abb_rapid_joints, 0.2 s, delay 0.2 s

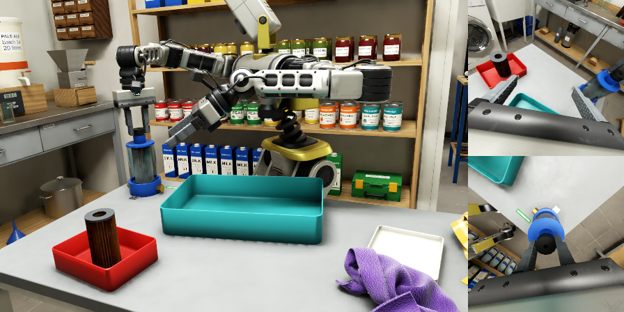R joints 106 -5 -102 51 -69 89 -42, 520 43 193, 0 0 -100, 99 11 0, 35. L joints 84 86 -82 124 67 -39 -152, 495 295 218, 79 -30 -54, -35 -94 0, 109. Torso joints 368. Base. Camera 759 1150 421, -43 -86 -28, -89 46 -5
T_ROB_R: MoveAbsJ [105.6,-4.5,-102.3,51.2,-69.4,89.4,-42.3], vmax, fine, tool0;
T_ROB_R: g_MoveTo 35.5;
T_ROB_L: MoveAbsJ [84.1,85.6,-81.8,123.5,67.4,-38.7,-151.7], vmax, fine, tool0;
T_ROB_L: g_MoveTo 108.8;
Set_torso [368.2];
Set_base [0.0,0.0,0.0];

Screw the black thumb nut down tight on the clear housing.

T_ROB_R: MoveAbsJ [106.5,-5.1,-104.4,50.5,-67.3,88.5,-6.2], vmax, fine, tool0;
T_ROB_R: g_MoveTo 25.6;
T_ROB_L: MoveAbsJ [84.0,85.5,-81.8,123.4,67.5,-38.7,-151.8], vmax, fine, tool0;
Set_base [-0.2,0.1,0.0];
